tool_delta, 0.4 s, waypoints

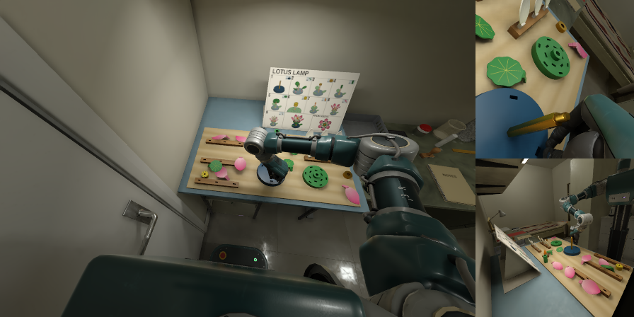R 150 617 295, -9 98 -17, 99 6 -16, 0, tips 15 42 124, 17 54 126, 6 43 69, -10 41 61, -21 40 55. Base. Head 7 58. Camera 685, 0 85 53, 100 0 0

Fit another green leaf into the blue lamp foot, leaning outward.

R499469453491511472519t500481500i498517500m500500506r500499505l500500503 B500500500
